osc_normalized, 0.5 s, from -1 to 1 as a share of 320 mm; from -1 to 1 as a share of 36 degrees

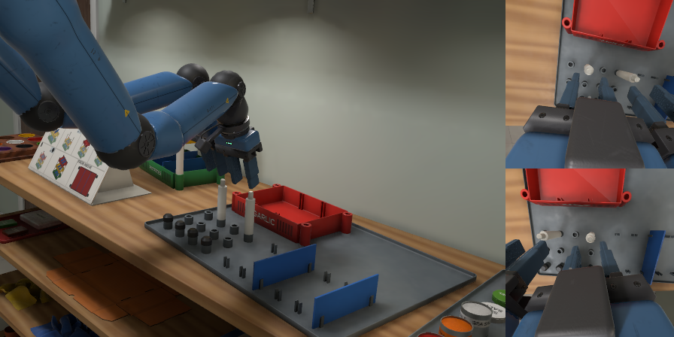R 671 -45 161, 34 4 -94, 12 -99 0, 38. L 683 65 161, 34 -4 -94, -9 -100 1, 38. Base. Camera -176 -911 527, 68 68 -27, 72 -70 6

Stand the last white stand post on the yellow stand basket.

[0.018, -0.001, -0.055, 0.000, 0.000, 0.000, 0.20, 0.012, 0.002, -0.058, 0.001, 0.015, 0.014, 0.18, 0.000, 0.000, 0.000]
